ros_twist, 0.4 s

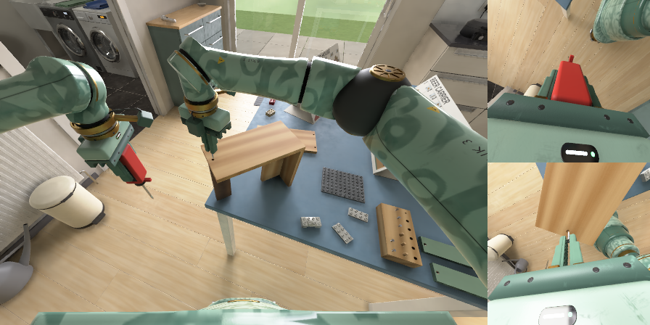R 477 88 278, 1 0 -100, -50 -87 0, 6. L 407 278 276, 0 1 -100, -100 -3 0, 42. Base. Head 0 50. Camera 130 1 630, 64 0 -77, 0 -100 0

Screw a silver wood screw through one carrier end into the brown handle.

right_twist: {linear: {x: 0.002, y: 0.006, z: -0.011}, angular: {x: 0.00, y: 0.00, z: 0.00}}
right_gripper: {position: 0.000}
left_twist: {linear: {x: 0.000, y: 0.000, z: 0.000}, angular: {x: 0.00, y: 0.00, z: 0.00}}
left_gripper: {position: 0.032}
cmd_vel: {linear: {x: 0.000, y: 0.000}, angular: {z: 0.000}}
head: {pan: 0.00, tilt: 0.00}
